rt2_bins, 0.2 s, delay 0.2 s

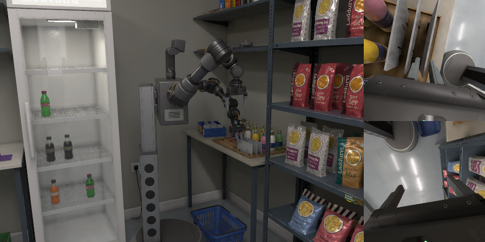R 398 -289 1203, -1 0 -100, 96 28 -1, 110. L 561 112 885, 12 -41 -91, -96 -26 0, 24. Base. Camera -184 -2096 1499, 14 97 -20, 99 -15 -2

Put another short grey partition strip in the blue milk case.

0 128 128 128 128 128 128 0 128 128 128 128 128 128 255 128 128 128
